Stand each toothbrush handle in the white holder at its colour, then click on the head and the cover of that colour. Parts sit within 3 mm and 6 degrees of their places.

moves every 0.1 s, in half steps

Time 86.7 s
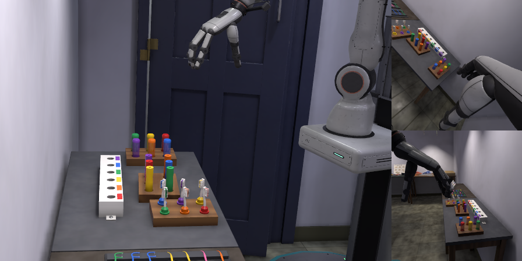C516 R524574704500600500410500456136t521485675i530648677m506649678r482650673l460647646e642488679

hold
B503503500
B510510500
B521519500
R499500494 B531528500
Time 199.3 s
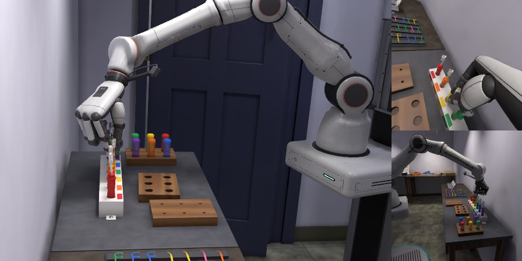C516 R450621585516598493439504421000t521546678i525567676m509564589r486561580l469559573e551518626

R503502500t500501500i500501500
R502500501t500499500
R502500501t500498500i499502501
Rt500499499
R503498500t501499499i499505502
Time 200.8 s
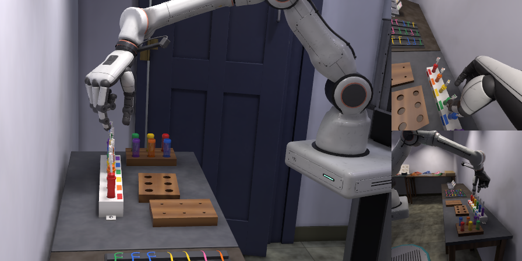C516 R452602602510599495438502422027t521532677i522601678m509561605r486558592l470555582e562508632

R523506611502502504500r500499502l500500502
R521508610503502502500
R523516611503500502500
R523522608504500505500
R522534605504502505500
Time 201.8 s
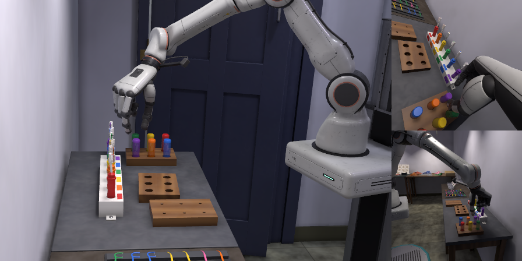C516 R461620651501600498435499424027t522533677i522601678m509561606r486557594l469555584e564509650

R504518501
R503504500
hold
hold
R500510497t500505500i500495500
R498522496
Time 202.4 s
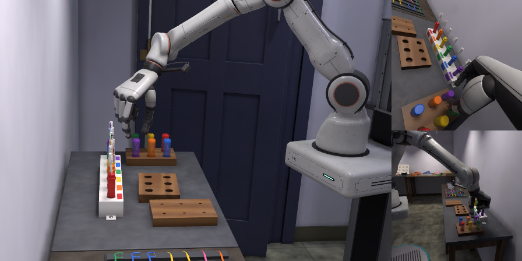C516 R461624651500600499435500424026t522534677i522600678m509561606r486557594l469555584e564509650

R500532497t500505500i500495500
R501532498t500505500i500495500
R503528500t500504500i500495500
R503518500t500505500i500494500
R503508500t500504500i500494500
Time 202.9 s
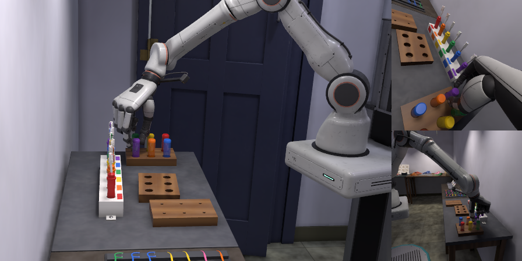C516 R460632651500600499435500424014t522541677i522592678m509561606r486557594l469555584e560512651

Rt499504500i500494500
Rt499505500i500494500
Rt500505500i501494500
Rt500503499i500496499
Rt501508497i501491497m500500497r500500497l501500498
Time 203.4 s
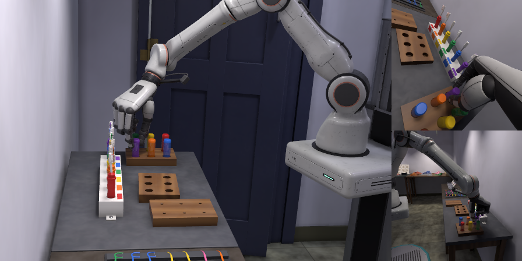C516 R460632651500600500435500424007t521545677i522586679m509562606r486557594l469555584e560512651

Rt501514496i502486495m500499495r500500496l501501496
R503494500t502516495i503486495r500500496
R503474500i503485495m500500495r500500496l501501496
R501448498m500500495r500500496l501501497
R496418492r500500496l501501497
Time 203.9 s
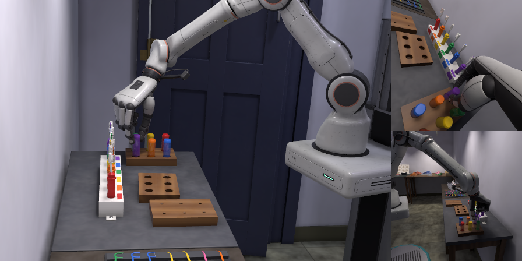C516 R460627651500600499435500424005t522546676i523585678m509562599r486557588l470557579e562510650

R490400483m500500496r500501496l500501497
R481396471m500500496r500501496l500501497
R472402460
R462412447m500500496r499501496l500501497
R456418438
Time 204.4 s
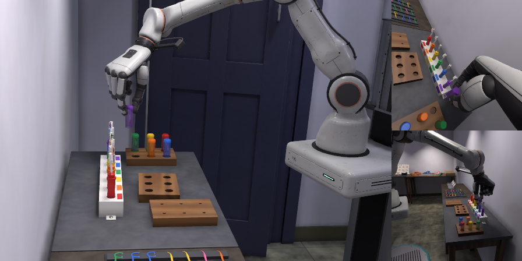C516 R454601642500600500435500424005t522546676i523585678m510561593r486558582l470558574e567505645

R458430439m500501497r499502498
R461442445
R471462459m500502498r500502499l500501499
R481480471
R492490487
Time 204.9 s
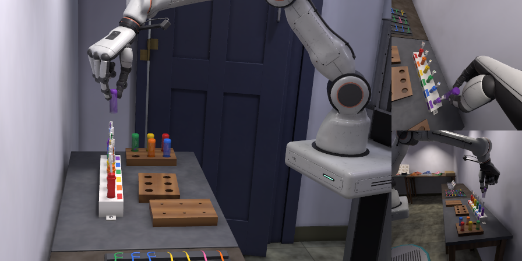C516 R444589629500600500435500424006t522546676i523585678m510564589r486560580l469560572e562508640

hold
hold
R502524504499500504500
R501546506498500506500
R502546501
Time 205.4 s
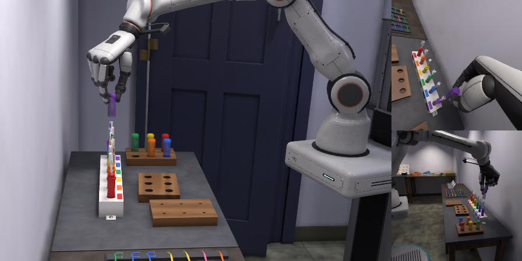C516 R444593630498600499435498424007t522546676i523585678m510564589r486561580l469560572e562508641

R501530496
R502514494
hold
hold
hold
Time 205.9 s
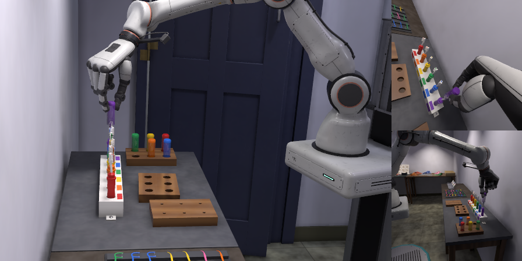C516 R443598629498600499435497424007t522546676i523585678m510564589r486561580l469560572e561509641

R502522501t503521494i502480493m500500501l501499501
R502548504t505537486i506464484m500499502r500500502l501499502
R503560502t507553473i510449471r500500501
R502552501t507554473i511448471m499500500l501500500
R504542501i511448470r499501498l500500499
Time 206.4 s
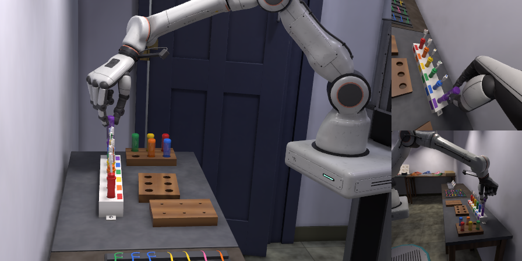C516 R443610629498600499435498424004t523549676i522586678m509563590r486560581l469559573e559511641

R506534502t507551474
R506526502i511445469m500501499
R507534500
R507534500
hold
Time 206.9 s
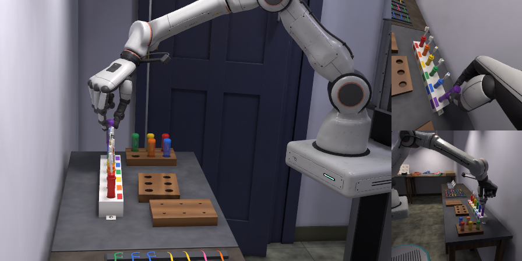C516 R444612630496600498435496424003t523552675i522588678m509564589r485561580l469559573e558512642

hold
R501514498t504537483i508455480
R498502496t501513496i502484496
R498500496t500499500i500501500
hold
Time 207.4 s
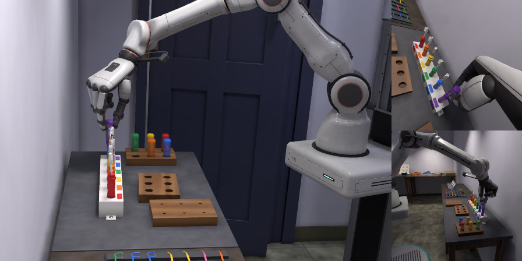C516 R443612629497600498435497424006t523550675i522590679m509564589r485561580l469559573e558512641

Rt500499500i500502500
R503500500t500499500i500502500
R503498500t500493500i500505499m500499502r500499502l500499502
R503494500t499484501i499511499m500500503r500500505l500500504
R503480500t499485501i499509499m500498509r500498505l501498504
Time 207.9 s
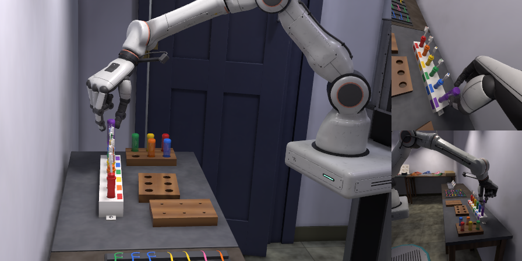C516 R443612629498600499435498424021t522539676i522599678m509564592r485560583l468559575e558512641

R504462501i499504500m500500508r501496506l501498508
R509442511m500500509r500497506l501498506
R513434527m500500503r500498505l500501504
R524460555i500499500m500500503l501500502
R535500578501500498500m500500503r500500503l501500502
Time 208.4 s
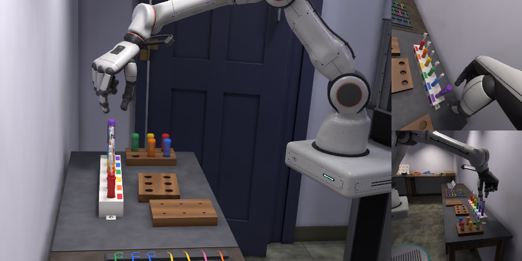C516 R447600638497600499435497424028t522533676i521601678m509563601r486556591l469557583e563508643

R540530588r500500503
R536542586500500497500m500500503l501499501
R537552582r500501502l501499501
R535558575m500499502r500501501
R530560561502500497500
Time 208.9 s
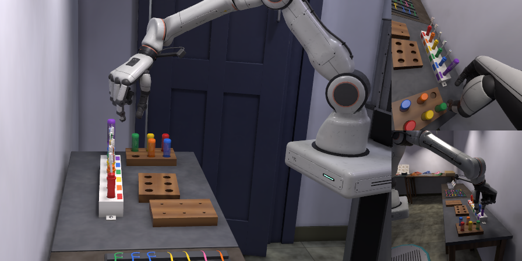C516 R456614660498600498434498424027t522533676i521601678m509562605r486557594l470556585e564510652

R521558545
R514548525
R507534510
R503514500
R501502498
